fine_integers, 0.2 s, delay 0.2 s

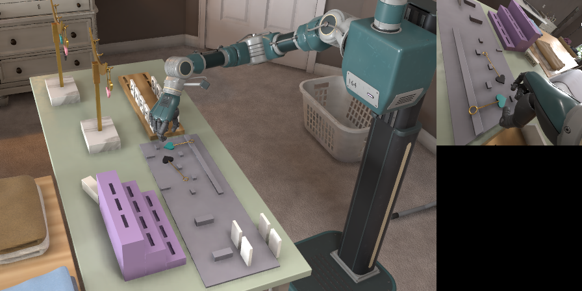R 549 -322 825, -2 3 -100, 80 60 1, 26, tips 17 19 107, 16 75 108, 7 44 74, -10 40 66, -21 39 59. Base. Camera 1089 936 1786, -40 -70 -59, -88 47 5
54940,-32172,82506,-13885,-27819,-338,2572,1659,1877,10655,1638,7537,10750,659,4360,7393,-976,4004,6602,-2132,3916,5941,0,0,0

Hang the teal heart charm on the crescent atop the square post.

54972,-32144,81458,-13972,-27660,-351,2595,1654,1873,10653,1641,7582,10747,661,4372,7314,-981,3997,6604,-2120,3899,5892,17,-16,1
